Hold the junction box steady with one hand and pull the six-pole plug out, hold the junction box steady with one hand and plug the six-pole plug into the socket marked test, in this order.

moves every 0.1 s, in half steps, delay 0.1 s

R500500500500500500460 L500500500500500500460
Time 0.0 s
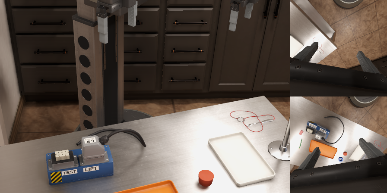C536 R486639514500600500556500583110e432565547 L584669594500600500556500583110e572572656

R497508494500496500460 L493502496499494502460
R490518481499490497460e497500501 L483504489498486508460
R485532465500482496460e493506496 L471508477495478513460
R479542452498476495467e489518487 L461512467493470517460
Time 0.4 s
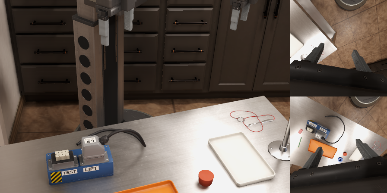C536 R485641512501600500552500585086e431565546 L581669593497600499551503586071e573572656

R476552448498472495500 L456514464493466517460
R476554448498472495500 L454512463494464519460
R476554448498472495500 L454512463494466519464
R477554451498472495500 L457512463492466519500
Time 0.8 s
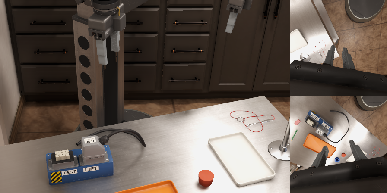C536 R480652501505600500535498594060e429570542 L573672586485599492529511595014e578578655

R479556452498472495500 L458514464492464519500
R479556452498472495500 L457514465491464520500
R480558453497472494500 L457514463491464520500
R479560454497472494500 L457514463492466519500
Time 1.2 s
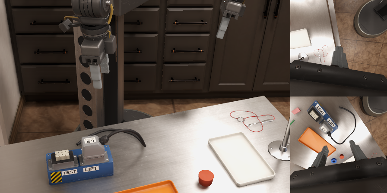C536 R476663491509600501516497599060e428577537 L564675578476595482503519598000e583585653

R480562457498472495500 L457514463494466519500
R481564460498472495500 L457516463494464519500
R485566465498472495500 L459516462491464520500
R490568469497472494500 L461516463491466520500
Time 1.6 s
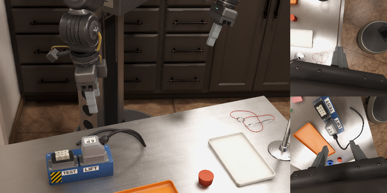C536 R472676483513599503496498600060e428585531 L555678570469591471475522594000e587593652

R492566477498474495500 L465514467492468519500
R494560485498478495500 L468514471494472515500
R498546492497484496500 L474510477496478511500
R499534497497488496500 L482508483495484509500
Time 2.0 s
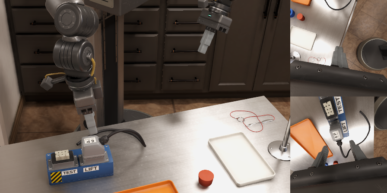C536 R471689478516599504478499598060e429593527 L548681563466585460454522586000e590601650

R503518499 L489504492497490505500
R502506501
R502500501500500500500
hold
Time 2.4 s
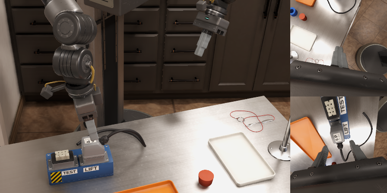C536 R471692478517598504474500597060e429596525 L546682562466584457448521583000e590604649

hold
R500516500 L493502492498494504500
R498534499 L486508483496486507500
R498554499500498500500 L477514476495478513500
R499564497 L472516471494472515500
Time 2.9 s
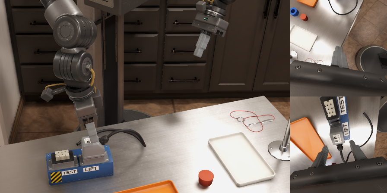C536 R471696478517599504474500597060e429598525 L545682560466582454444521580000e591605648

R500564500 L474516472495474513500
R500554500 L478514477496476511500
R499538502 L485510482497482510500
R499526502 L488506489496488507500
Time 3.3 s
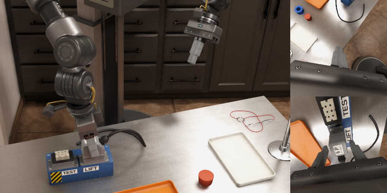C536 R471708478517598505473500596060e431605522 L540686554467578446429517568000e590612646

hold
R502504501
hold
R500500500500500500460
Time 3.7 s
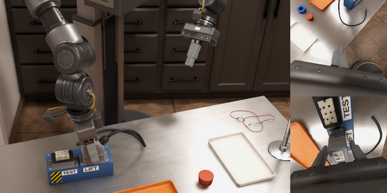C536 R471711478517598505474500596060e431607521 L539686553468576443425516564000e590615645

R500498500500500500460
R500498500500500500460
R499498502500500500460
R500500500500500500460
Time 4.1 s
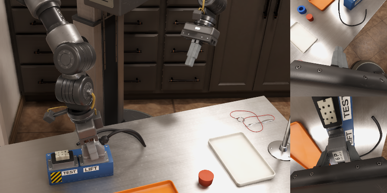C536 R471711478517598505474500596042e431607521 L539686553468576443425516564000e590614645

R500500500500500500490 L500500500
R500500500500500500490
R500500500500500500490
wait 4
R505498503 L500500500500498500500
R511496508 L498502499499496502500
R526496523 L494504494500494504500
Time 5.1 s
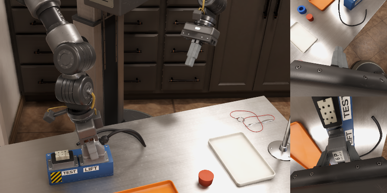C536 R471711478517598504474500596042e431607521 L539686553468576443425516564000e590615645

R545494538 L493508492499492506500
R563494555 L490510490496488507500
R574494565 L489512487495484509500
R580494571 L485514485497482510500
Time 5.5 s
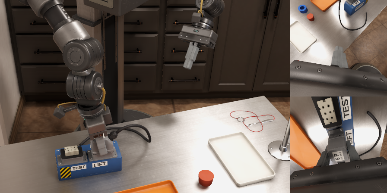C536 R478711484517599504474500596042e432606521 L537688551469574441420514559000e589617644

R580494571 L486514483497482510500
R578494570 L485514485497482510500
R578494570 L487516486495482509500
R580494571 L489518487495482509500
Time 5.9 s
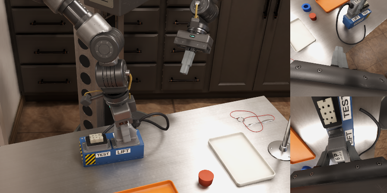C536 R494711498517599504474500596042e439604520 L534691547472571435413510548000e588623642

R578494570 L490518485497482510500
R578494570 L489518487497482510500
R574496568 L491520488495482509500
R568496563 L496518491495484509500
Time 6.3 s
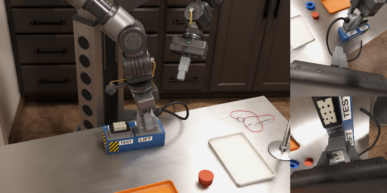C536 R509711512517599504474500596042e452601519 L532695544476568430407505537000e586629640

R558496552 L499516493496486507500
R542498539 L500512496497490505500
R529500527 L497510496498492504500
R515500515
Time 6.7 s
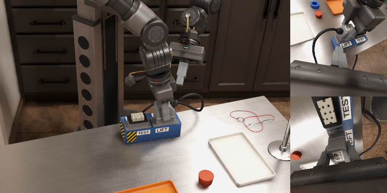C536 R521711522517599504474500596042e464599520 L531698542479565426404501527000e585634639

hold
hold
hold
hold
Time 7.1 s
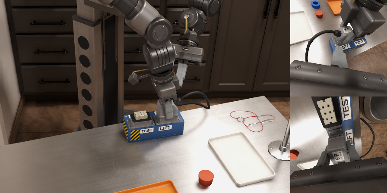C536 R523711524517599504473500596042e466599520 L531699542480564426403500526000e585635639

L501498503
hold
L504498502
hold
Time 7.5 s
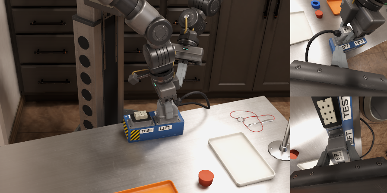C536 R523711524517599504473500596042e466599520 L531699542480564426403500526000e585635639

L502498501
hold
hold
hold
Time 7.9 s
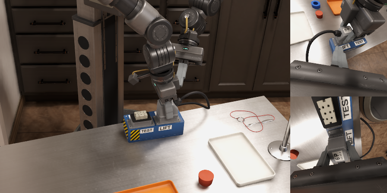C536 R523711524517599504473500596042e466599520 L531699542480564426403500526000e585635639

L498514492
L494530481
L490546472
R502500501 L491556470
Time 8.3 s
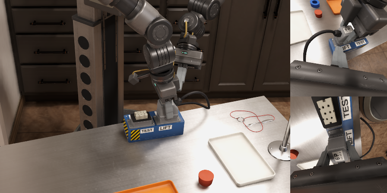C536 R523711524517599504473500596042e466599520 L530703540480564426403500526000e583637638

L491556475
L497546485500498500500
L498534492
L499526497
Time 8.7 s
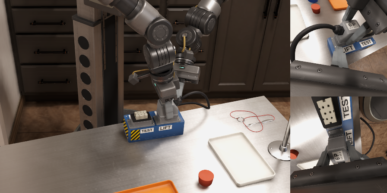C536 R523711524517599504473500596042e467599520 L529713535481564426403500525000e577645635

R501500498 L499520497
R501502498 L501518498
R500502496 L503520499e496522503
L503522499e497526505
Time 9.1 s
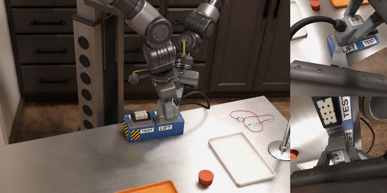C536 R523711524517599505473500596042e466599520 L529716534481564425403500525000e575648635

R501504494 Le496520503
hold
L504524502
hold
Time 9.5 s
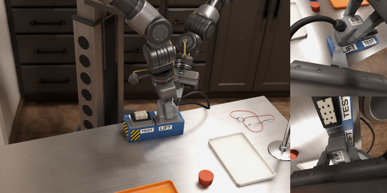C536 R523711524517598505473500596042e467600520 L529716534480562424403500525000e576651635

hold
L503532499
R502504492 L504538497
R502500492
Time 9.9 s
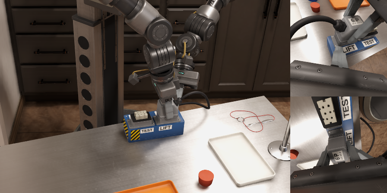C536 R523711524517598505473500596042e467600520 L529716534480562424403500525000e576651636

R502494492
R502488492
R502484492
R502484492492500498500
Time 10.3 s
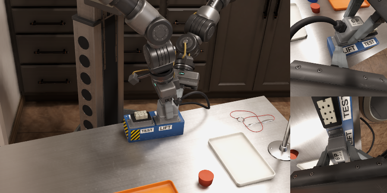C536 R523711524517598505473500596042e467600520 L529716533480561423403499525000e576652636

R502482492489500496500
R502484492502500501500
R502484492518500505500
R502486492504502500500
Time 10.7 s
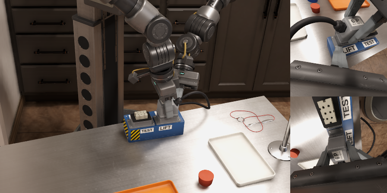C536 R523711524516599505473500596042e466599520 L529716533480561423403500525000e576652636

R502486492485500494500
R502486492494500499500
R502488492513500505500
R502488492505500503500
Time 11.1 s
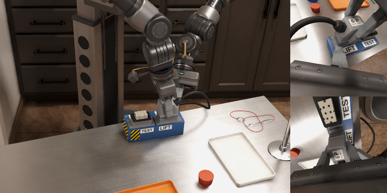C536 R523710524517599504473500596042e466599520 L529716534480561423403500525000e576652636

R502488492487500495500
R502488492495500497500
R502488492514502503500
R502488492510500503500
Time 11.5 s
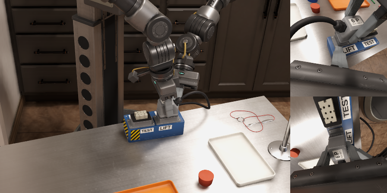C536 R523710524516599505473499596042e466598520 L529716534480561423403500525000e576652636

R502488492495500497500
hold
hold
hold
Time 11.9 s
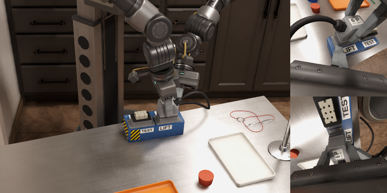C536 R523709524517598506474499596042e466599520 L529716533480561423403500525000e576652636

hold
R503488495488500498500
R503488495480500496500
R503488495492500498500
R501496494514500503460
